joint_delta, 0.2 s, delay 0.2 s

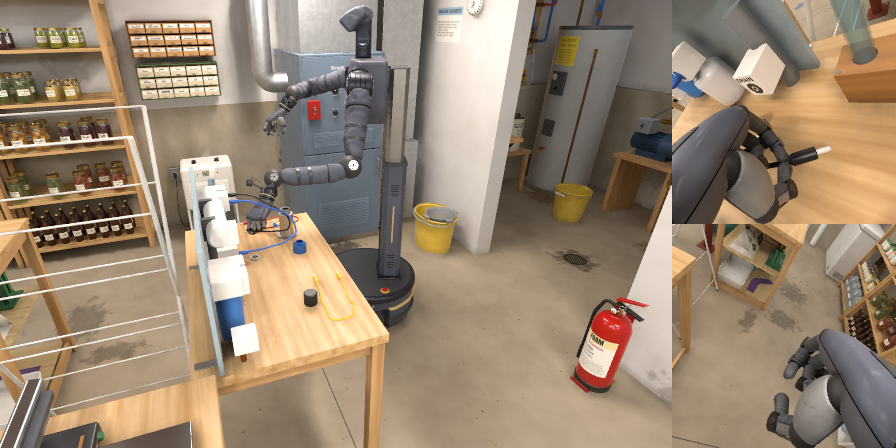R joints 71 29 -83 120 40 -80 80, 469 5 271, -3 13 -99, 97 23 0, 8, tips 18 30 106, 18 64 108, 6 43 74, -10 41 66, -21 40 60. L joints 3 29 14 80 -5 -65 55, 464 587 46, 2 6 -100, -43 -90 -6, 0, tips 18 -38 107, 19 -53 108, 7 -45 63, -10 -43 56, -22 -41 51. Torso joints 792. Base. Camera 119 1928 766, 3 -89 -45, -100 -3 -1

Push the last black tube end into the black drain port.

R501500501500501500500501t500500500i500500500m500500499r500500499l500500500 L499455605510449526683501t502487492i503513491m500500500r500500500l500500500
